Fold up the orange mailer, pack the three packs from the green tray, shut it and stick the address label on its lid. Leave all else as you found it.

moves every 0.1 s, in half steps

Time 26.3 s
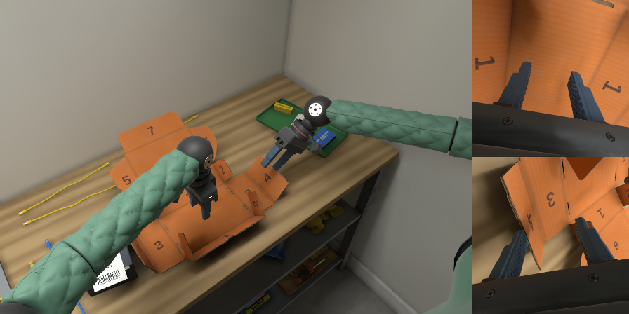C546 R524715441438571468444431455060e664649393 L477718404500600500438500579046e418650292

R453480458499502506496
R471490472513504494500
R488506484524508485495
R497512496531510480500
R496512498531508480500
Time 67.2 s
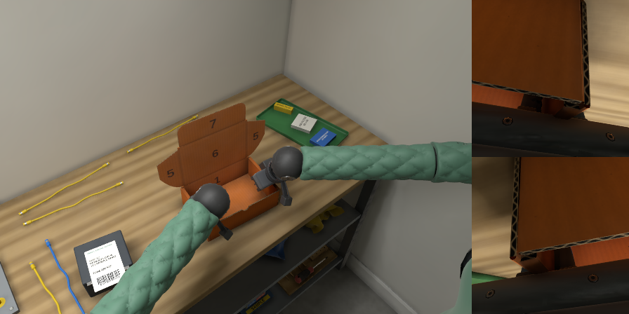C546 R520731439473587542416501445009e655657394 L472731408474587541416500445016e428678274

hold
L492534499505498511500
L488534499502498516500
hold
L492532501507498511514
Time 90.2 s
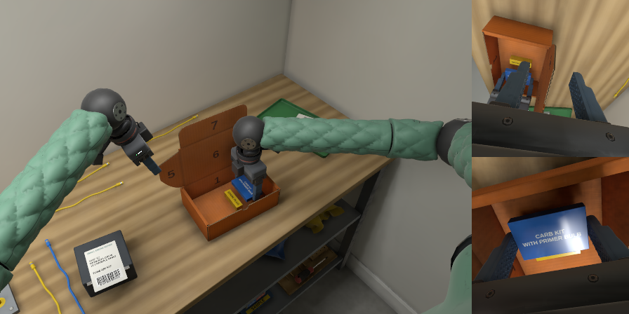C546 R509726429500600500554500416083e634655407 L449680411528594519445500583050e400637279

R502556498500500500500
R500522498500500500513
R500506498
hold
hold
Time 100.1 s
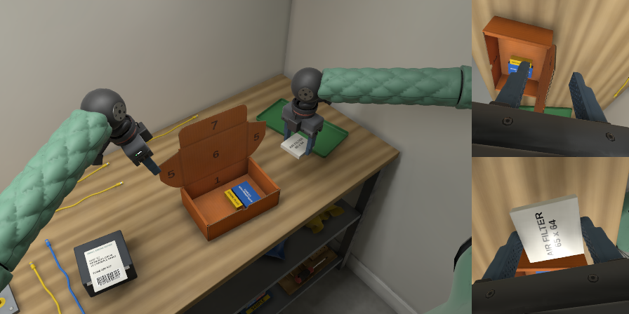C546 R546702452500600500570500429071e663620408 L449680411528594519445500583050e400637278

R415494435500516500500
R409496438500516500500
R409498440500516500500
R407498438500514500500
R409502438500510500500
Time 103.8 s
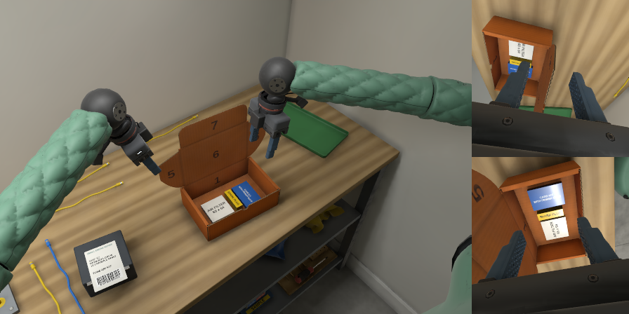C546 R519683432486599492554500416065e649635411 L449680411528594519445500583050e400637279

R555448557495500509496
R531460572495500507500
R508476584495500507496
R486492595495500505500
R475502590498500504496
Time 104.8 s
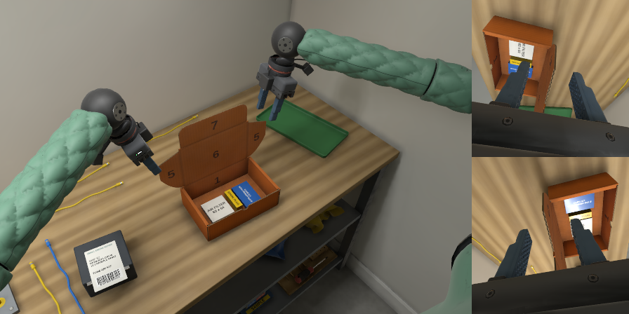C546 R522677458479597487554500416050e649631413 L449680411528594519445500583050e400637278

hold
R498500500
R498500500
hold
hold
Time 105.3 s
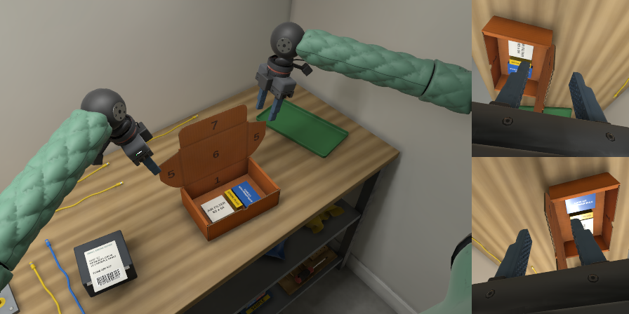C546 R521677459480597487554500416050e648631413 L449680411528594519445500583050e400637279

hold
R493526495498498500492 L509524507500500498492
R485554492 L516550518500502498500
R485558490 L518554516498502500492
R493534495500500500492 L511532509500500500492
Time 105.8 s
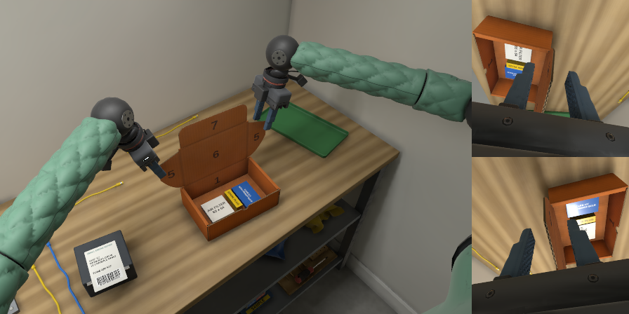C546 R519687458480597486555499416035e645636412 L452689415529594517446501584034e403641281

R497514494 L506512501500500500492
R499500494500500500492 L501502494502500500492
L501494494502500500492
R500496496502500500492 L499496496500500500492
L500496498500500500492
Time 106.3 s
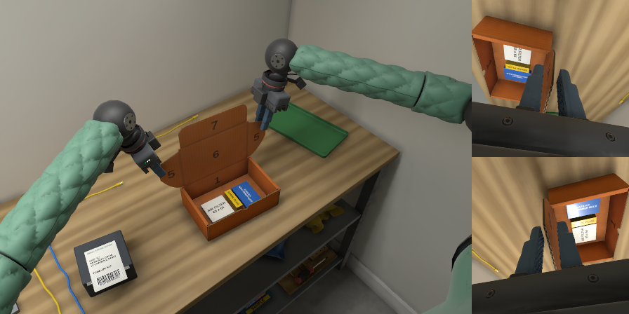C546 R518688458480597486555500416019e645637412 L452690415529594518446501584015e404642281

R500498498500500500492 L500498498500500500492
L500498498500500500493
R500496498500500500496 L500496496500500500496
L500496496500500500497
R503494494502502500497 L501496494502498500500
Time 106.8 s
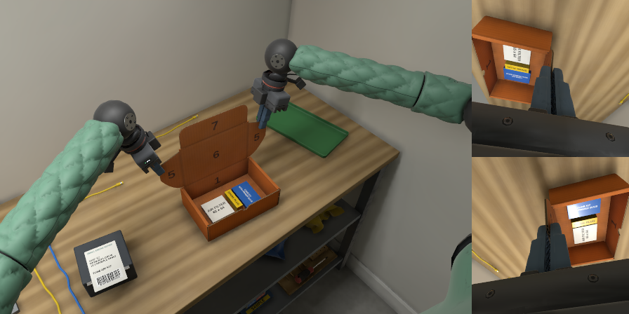C546 R518688458480597486555499416003e645637412 L452690415529594518446501584002e404642281

R506494487504516502500 L508496487504484502500
R510496481505530505500 L513496477507470505497
R513496477507536505500 L519498474509464505500e495514477
R513498475507538507500 L521500474510462503500
R511498477507540507500 L521500476510462503500
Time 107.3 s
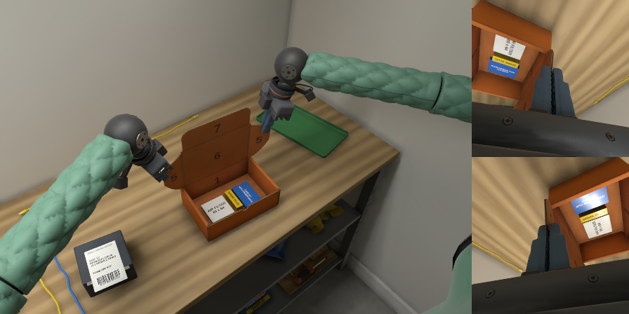C546 R521688453473596498530506405002e653633409 L456690410519593531425493566002e401645274

R509500479507538507500 L521502478510462503500
R507502477507538509500 L521504480510462501500
R507502477507538509500 L520504482510462501500
R505500476505538509500 L522504483512462501500
R505500476505538509500 L524504483512462501500
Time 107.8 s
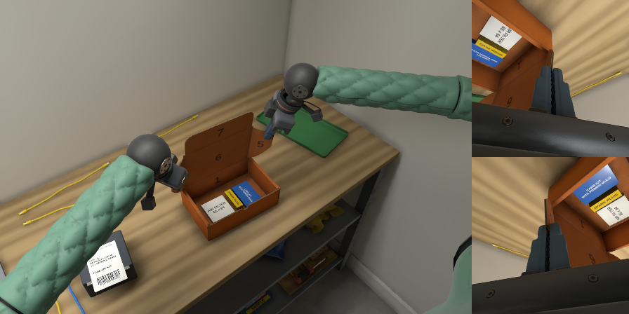C546 R522689448467594514495513401002e661629405 L461691405504590544407487535002e403653268

R505502474505538511500 L526506485512462500500
R503504476505538511500 L526506485512464500500
R501504476504538513500 L526506487512464500500
R501504478504538513500 L524508489514464498500
R499504478504536513500e501546480 L525508491514464498500
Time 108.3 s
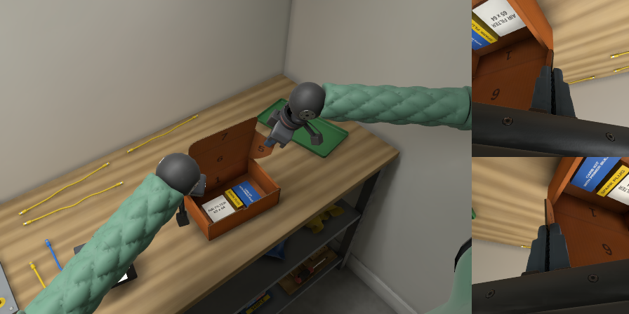C546 R523691443465589529460514409002e666630402 L467694403489584553401486500002e409664266

R499506478502536514500 L525508493514464498500e537540509
R499504478502536514500 L525508495514464498500
R497504479502536514500 L523510495515466496500
R495506479502536516500 L523510495515464496500
R495506479502536516500 L523508497515464496500
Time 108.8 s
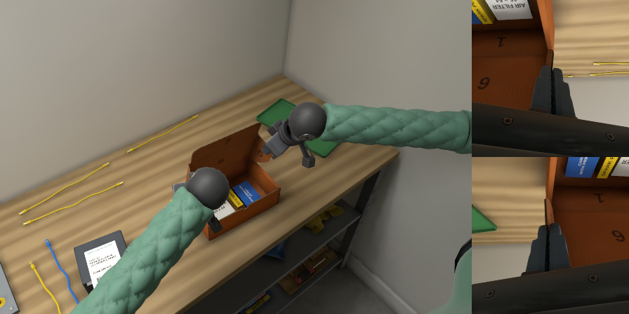C546 R522693438465583543432508427002e666642396 L474696402473577558406491467002e419675266

R494504481502536516500 L524508501515464494500
R492504481502534516500 L522508501515466494500
R492504483500534518500 L522508503517466492500e555534515
R492506483502534518500 L520510502519468494500e551532512
R500512482514522520500 L517518496524480503500e535528494
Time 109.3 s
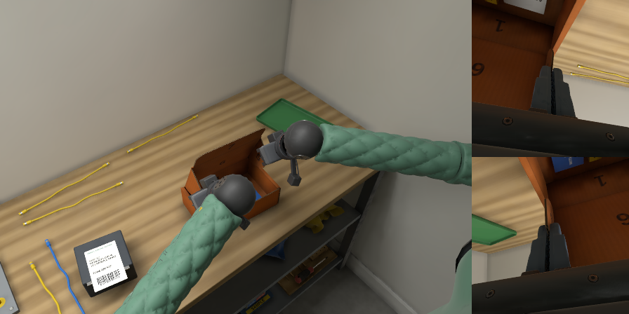C546 R521695434467577554413497452002e663659386 L479699403459570559420503440002e433685268

R509524477526508521500 L512530485529492514500e516526472
R513528475534498520500 L510534481531500522500e503520462
R513526479534496518500 L508534481530504522500
R510524485529496514500 L504530486524506521500
R507520489523494509500 L499524490518506518500
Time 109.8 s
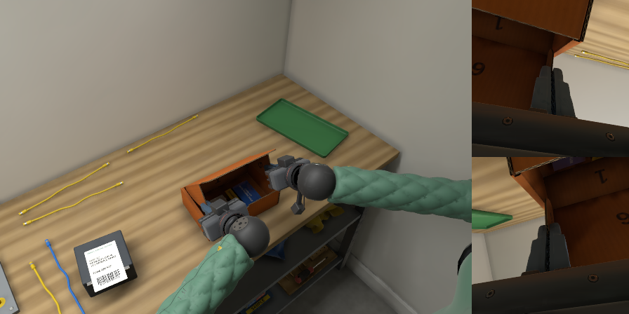C546 R523702430456554571414496449002e671668369 L481706400450545574419504442002e434690258

R505516493519494506500 L497520494514506516500
R505514493517496506500 L499518494512504514500
R505506495 L501510494509502509500
hold
hold
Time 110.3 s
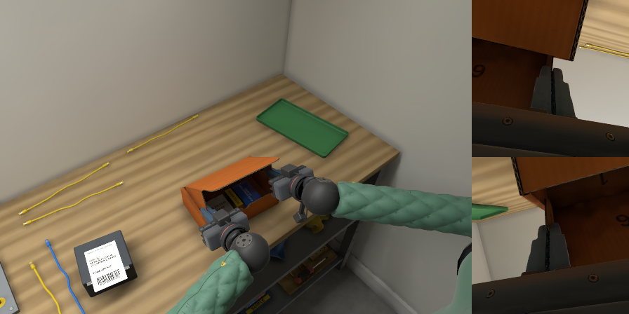C546 R524705429452545575415499447002e673672360 L481710399449536578417502444002e434692255

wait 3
R500496496500500500500
hold
hold
R500496498500500500516
hold
R502496498
hold
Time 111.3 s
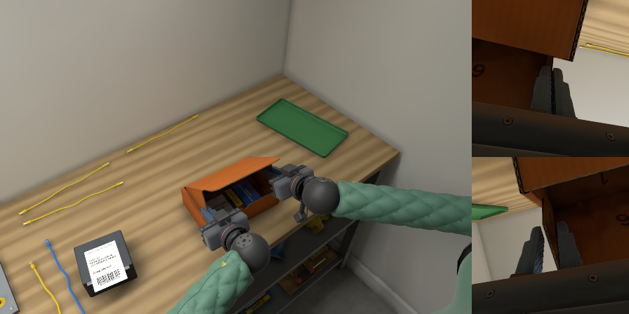C546 R525705429452545575415499447018e674672360 L481710399448535578417501444002e434692255

R503494492
R516480470e516484500
R534470456498500498512
R549476492489498491500
R555492543478498483540
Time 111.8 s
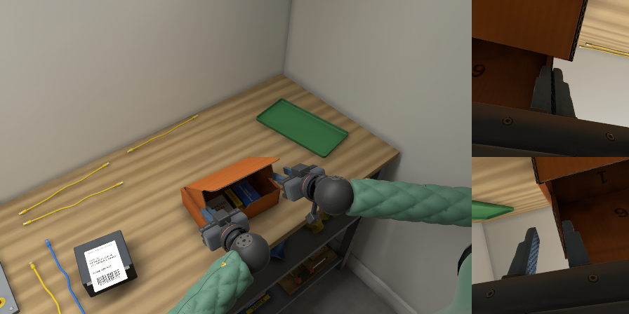C546 R532701426453551572416500446040e680664362 L481710399448536578417501444002e434692255

R548498567473494476540e518362615
R533500559475490475540e504362615
R519492543479486473540
R509492527479484471500 L499498496
R503488521481482471500 Le497494510
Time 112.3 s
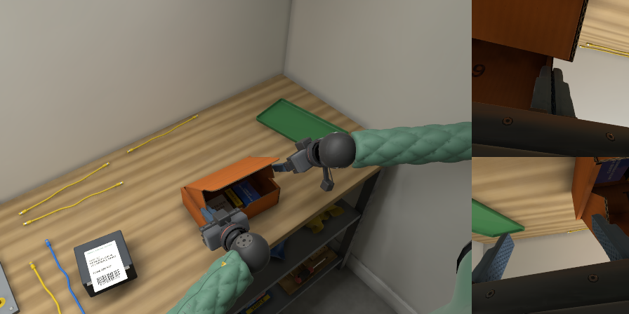C546 R538701439461574554423506437108e681631388 L481710399448535578417501444002e434692255

R503488523481482471500
R505490523479482473500
R505490521479482473500
R505488523481482471500
R503488521481482473500
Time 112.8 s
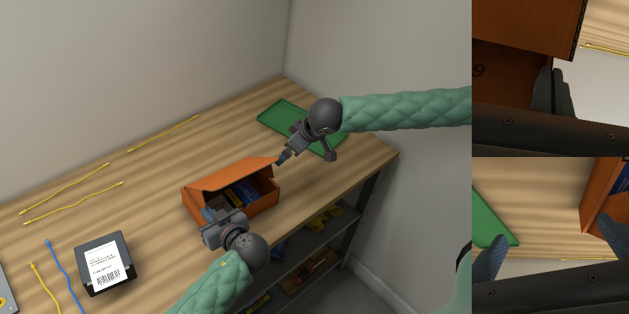C546 R540699446475590535437512423110e674619399 L481710399448535578417501444002e433691255

R500484516481482473500
R499478512481480473500
R494470503483474478500
R490460497484470482500
R487452490488468486500
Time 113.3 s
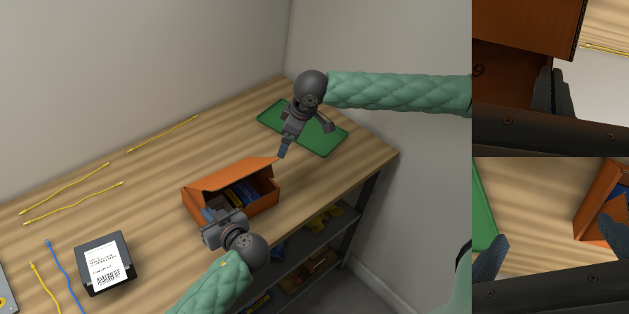C546 R538692448488598516458509410110e666624404 L481710399448535578417501444002e433691255

R485448488488468486500
R485450488488468486500
R485450488488468484500
R478454483488468484500
R465462473488468486500
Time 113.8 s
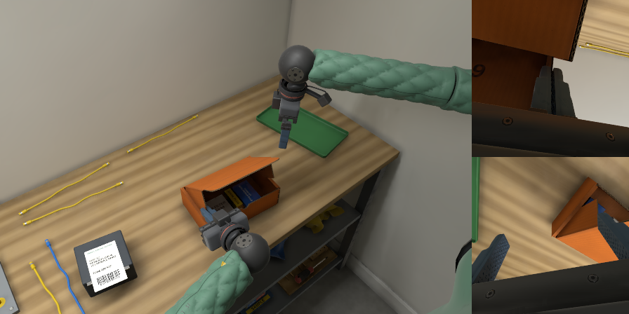C546 R533681445498600502487502401110e657628409 L481710399448535578417501444002e433691255

R446472463489466491500
R431484453491466495500
R416490443492464497500
R409494440492464497500
R407498438492464497500e401538522
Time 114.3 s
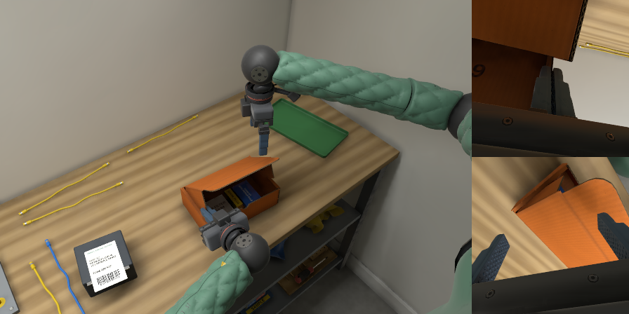C546 R513678432503600494519494402110e637642413 L481710399448535578417501444002e433691255

R411498440492466499500e406512528
R415498441494464499500e411492533
R422502446494464499500e414502524
R439510458492464499500e428510513
R462520469492468499500e451504508
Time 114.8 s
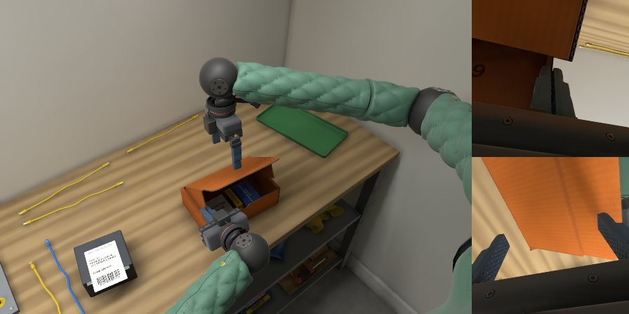C546 R494680420507599489549487414110e616643420 L481710399448535578417501444002e433691255

R489528472496478501500e485488508
R512534469498492502500e508492501
R520538468
R518538472
R510542481
